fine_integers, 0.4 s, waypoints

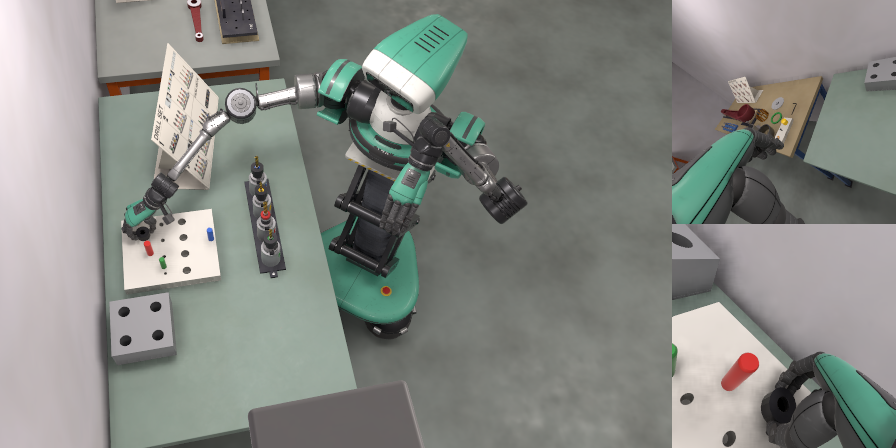R 616 -572 53, 0 -1 -100, 77 -64 0, 35, tips 15 21 124, 24 71 126, 6 71 125, -10 41 57, -22 41 52. L 438 153 539, 0 0 -100, -100 0 0, 96, tips 15 12 123, 21 -106 124, 4 -106 125, -13 -107 122, -28 -104 102. Base. Camera 1299 337 1834, -49 -19 -85, -47 88 8
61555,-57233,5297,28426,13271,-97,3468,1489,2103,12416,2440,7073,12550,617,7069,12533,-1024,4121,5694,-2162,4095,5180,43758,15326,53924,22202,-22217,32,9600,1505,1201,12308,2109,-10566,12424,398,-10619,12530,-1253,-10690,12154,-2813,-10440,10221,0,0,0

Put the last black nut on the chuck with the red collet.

60693,-55875,7736,28029,14096,-111,2013,1659,3892,12032,2299,6100,12346,604,6314,12319,-1047,4143,5675,-2155,4182,5089,43756,15363,53920,22201,-22216,32,9600,1504,1201,12308,2109,-10566,12423,398,-10619,12530,-1253,-10691,12154,-2812,-10440,10220,-1,4,0
